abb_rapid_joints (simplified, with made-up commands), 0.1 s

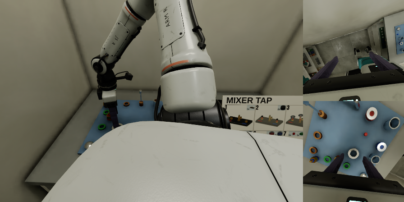R joints -15 137 -27 112 -46 41 150, 330 -491 960, 0 0 -100, -43 90 0, 77. L joints 165 31 -119 82 -31 115 -133, 316 199 1378, 0 0 -100, 0 -100 0, 128. Torso joints 405. Base. Head -79 37. Camera 86 -86 1388, 15 -79 -60, -98 -18 0
T_ROB_R: MoveAbsJ [-15.0,136.8,-27.0,111.9,-46.2,40.8,149.9], v10, fine, tool0;
T_ROB_R: g_MoveTo 76.7;
T_ROB_L: MoveAbsJ [165.4,30.9,-119.5,81.5,-30.8,115.3,-132.8], v10, fine, tool0;
T_ROB_L: g_MoveTo 128.0;
Set_torso [404.6];
Set_base [0.0,0.0,0.0];
Set_head [-79.5,36.7];

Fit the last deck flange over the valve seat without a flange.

T_ROB_R: MoveAbsJ [-19.1,135.5,-26.3,111.4,-47.5,37.5,150.9], v200, fine, tool0;
T_ROB_L: MoveAbsJ [165.3,30.9,-119.5,81.5,-30.8,115.3,-132.8], v10, fine, tool0;
